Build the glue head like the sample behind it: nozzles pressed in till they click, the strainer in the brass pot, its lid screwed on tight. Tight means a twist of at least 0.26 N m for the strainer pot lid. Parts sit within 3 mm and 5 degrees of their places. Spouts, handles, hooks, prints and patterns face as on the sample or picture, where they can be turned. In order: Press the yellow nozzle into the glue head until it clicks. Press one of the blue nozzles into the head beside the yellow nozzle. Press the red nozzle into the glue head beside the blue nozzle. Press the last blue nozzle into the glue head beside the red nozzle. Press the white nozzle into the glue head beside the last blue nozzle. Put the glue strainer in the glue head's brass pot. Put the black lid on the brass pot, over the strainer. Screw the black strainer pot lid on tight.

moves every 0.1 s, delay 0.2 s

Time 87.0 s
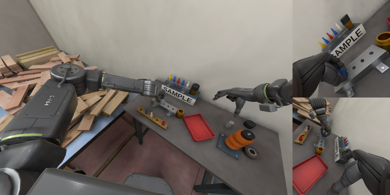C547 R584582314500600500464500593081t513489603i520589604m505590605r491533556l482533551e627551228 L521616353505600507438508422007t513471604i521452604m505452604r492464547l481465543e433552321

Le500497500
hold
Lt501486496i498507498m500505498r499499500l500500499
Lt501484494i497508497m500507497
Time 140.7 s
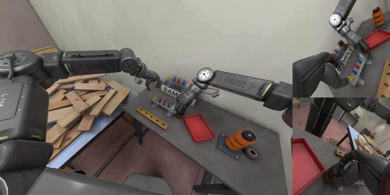C548 R549609330500600500410500456037t513515604i520564605m505564605r492534553l483533548e603548280 L509585346507600503409508460027t513481604i520441605m506441605r492466556l482467550e413538312

R500500499500535500500t502518496r500500498l500500498
R500500499500550500500e524490473
R500499499501560500500r500500498l500501498
R500499499501563500500e518471472
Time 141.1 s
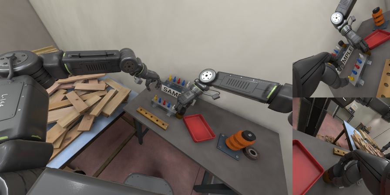C548 R549609330501600500404501472036t512514605i520563605m506563605r492534551l482533546e606547277 L509585346507600503409508460027t513481604i520441605m506441605r492466556l482467550e414538312

R500499499501558501500r500501498l500501498
R500499499501550502500
R500499499501544502500
R500499498500541501500e487464501
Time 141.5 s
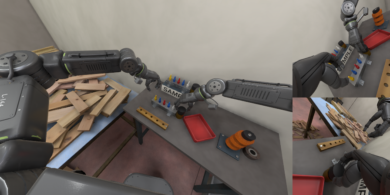C547 R549609330502600500408502540036t513515604i521563605m506564605r492534549l482534544e613539268 L509584346507600503409508460027t513481604i520441605m506441605r492466556l482467550e413538312

R499499497500540501500r500501499l500501499
R499499498500540501500
R500499499501545500500
R500499499501553500500
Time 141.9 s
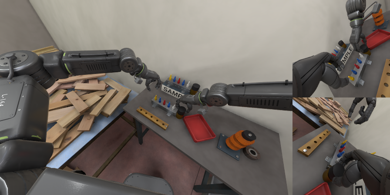C548 R550609330501600499438501578036t513515604i521563605m506564605r492535548l482534543e610528267 L509584346507600503409508460027t513481604i520441605m506441605r492466556l482467550e414538312

R500499500501561500500e486514524
R500499500501565500500
R499499499501567500500e460495540
R499500499501567499500e445478542
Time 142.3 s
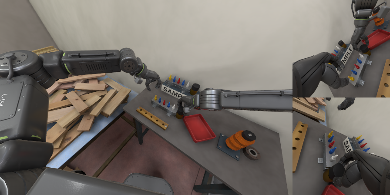C548 R549609330500600499489501599036t512515604i521563605m506564605r492536547l482535542e609533269 L509584346507600503409508460027t513481604i520441605m506441605r492466556l482467550e413538312

R499499499500567499500e430463540
R500499499500567498500e422458533
R500498499500568498500t504518496m499490497e422464526
R500499499500568498500e430478520
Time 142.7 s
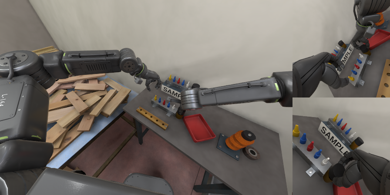C547 R549610330499600499561501580036t512515604i521563605m506564605r492536547l482535542e594527282 L509585346507600503409508460027t513481604i520441605m506441605r492466556l482467550e413538312

R500498499500562499500e447492515
R499498499500549500500e465499510
R499498499500533500500
hold
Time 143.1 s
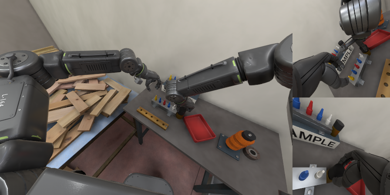C547 R550610330500600500599500516036t513514604i520562605m505563605r492536547l482535542e572518290 L509585346507600503409508460027t513481604i520441605m506441605r492466556l482467550e414538312

R499498498499508500500
hold
hold
hold
